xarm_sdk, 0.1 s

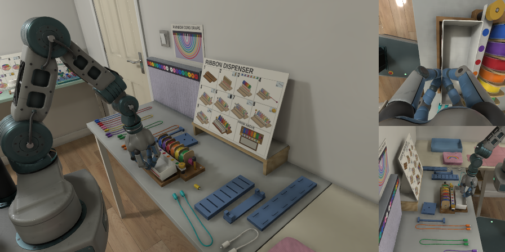R 357 245 52, 14 0 -99, 84 -53 12, 4, tips 0 -11 157, 12 0 157, 0 12 157, -12 0 156. Base. Camera 226 -544 605, 33 82 -46, 91 -41 -9
arm.set_servo_cartesian([357.1, 244.7, 52.2, 173.2, -4.3, 58.0])
arm.set_gripper_position(20)
arm.move_thumb(0.0, -11.1, 157.5)
arm.move_index(12.1, 0.0, 157.4)
arm.move_middle(0.0, 11.7, 157.3)
arm.move_ring(-11.9, 0.0, 156.5)
base.move(0.0, 0.0, 0.0)

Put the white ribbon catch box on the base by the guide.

arm.set_servo_cartesian([355.3, 247.0, 48.1, 172.6, -5.0, 58.7])
arm.set_gripper_position(0)
arm.move_thumb(1.0, 1.1, 150.6)
arm.move_index(-6.9, -1.0, 146.4)
arm.move_middle(3.0, -5.2, 148.1)
arm.move_ring(4.1, -1.0, 146.7)
